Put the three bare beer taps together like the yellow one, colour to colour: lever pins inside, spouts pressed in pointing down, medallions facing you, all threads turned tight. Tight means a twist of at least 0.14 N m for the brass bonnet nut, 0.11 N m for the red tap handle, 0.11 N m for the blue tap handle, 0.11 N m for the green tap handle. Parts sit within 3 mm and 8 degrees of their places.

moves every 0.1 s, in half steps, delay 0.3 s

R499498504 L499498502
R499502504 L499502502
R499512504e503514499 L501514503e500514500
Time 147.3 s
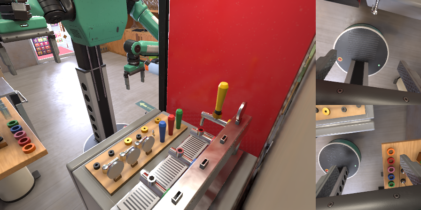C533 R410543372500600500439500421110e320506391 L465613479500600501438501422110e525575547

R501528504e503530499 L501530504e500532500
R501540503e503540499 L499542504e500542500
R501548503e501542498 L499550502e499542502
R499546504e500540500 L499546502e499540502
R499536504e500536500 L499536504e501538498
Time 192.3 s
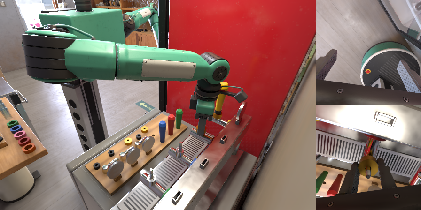C533 R534594360499600501474501403032e444525338 L511650561500600500502500400110e484529622

R496502499499612499500
R496502499500612500500
R496502499500612500500e505486507
R496502499499612499500
R496502499499614499500
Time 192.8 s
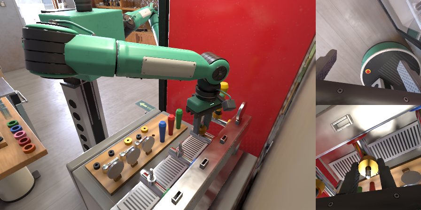C533 R534594361500600501410500456032e445522338 L511650561500600500502500400110e484530622

R496502499500614500500
R496502499500612500500e506488508
R494502497499612499500
R494502497499612499500
R494502497499614499500e505482510
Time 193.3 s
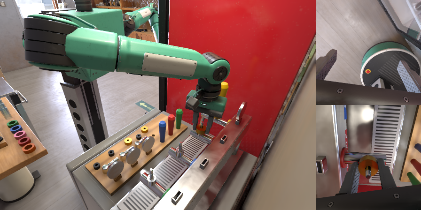C533 R534594361499600501417499556032e445519340 L511650561500600500502500400110e484530622

R493502499499612499500
R493502499499612499500
R493500499499612501500e509482514
R493500499499614501500
R493500499500614500500e509492508
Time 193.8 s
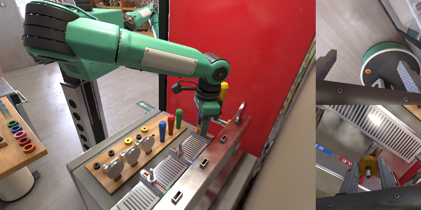C533 R534594360500600501506499600032e446514342 L511650561500600500502500400110e484530622

R493500499500612500500e506502503
R493500499499612501500
R494500500500614500500e503506500
R494500500500612500500
R494500500500612500500e506502503
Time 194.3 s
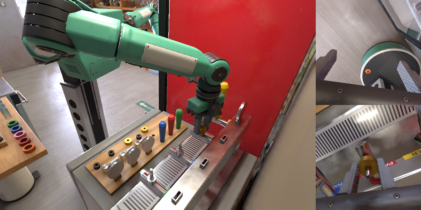C533 R534595360500600501589500545032e446511343 L511650561500600500502500400110e484529622

R494500500500612500500e501508499
R494500500500612500500
R494500500500606500500
R494500500500566500500
R494500500500524500500
